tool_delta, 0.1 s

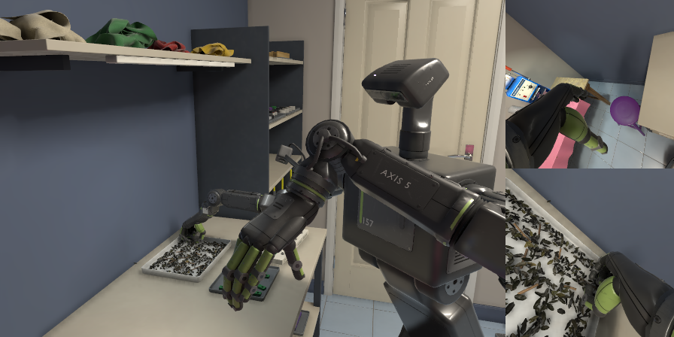R -247 658 1424, 0 100 0, -98 0 22, 3, tips 18 33 106, 18 61 108, 6 43 75, -10 40 66, -21 39 59. L 17 301 512, 0 100 0, 88 0 48, 96, tips 15 12 123, 21 -106 124, 4 -106 125, -13 -107 122, -28 -104 102. Base. Camera 662, 0 24 97, 100 1 0

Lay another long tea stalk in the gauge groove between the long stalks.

R501500506500500500501t500500500i500500500m500500500r500500500l500500500 L500500500500500500500 B500500500
